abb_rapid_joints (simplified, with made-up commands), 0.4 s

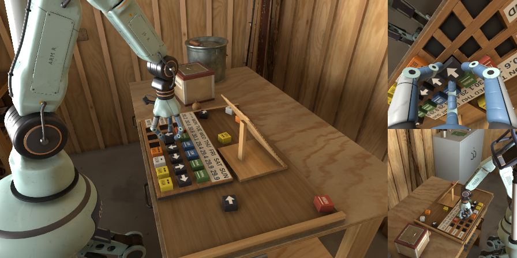R joints -24 11 128 -7 33 15, 312 149 69, 0 0 -100, 97 26 0, 40, tips 0 -28 146, 25 14 146, -24 13 146. Torso joints 211. Base. Camera 200 -645 586, 21 82 -53, 96 -27 -4
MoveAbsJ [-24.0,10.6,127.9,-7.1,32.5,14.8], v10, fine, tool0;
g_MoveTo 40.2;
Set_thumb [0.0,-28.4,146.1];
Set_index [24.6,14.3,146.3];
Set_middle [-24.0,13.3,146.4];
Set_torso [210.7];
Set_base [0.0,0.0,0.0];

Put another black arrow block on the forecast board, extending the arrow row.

MoveAbsJ [-23.8,12.5,128.4,-7.5,30.1,15.1], v40, fine, tool0;
g_MoveTo 25.0;
Set_thumb [0.0,-26.1,145.6];
Set_index [20.6,11.3,144.3];
Set_middle [-18.9,10.8,144.3];
Set_base [-0.2,0.0,0.0];
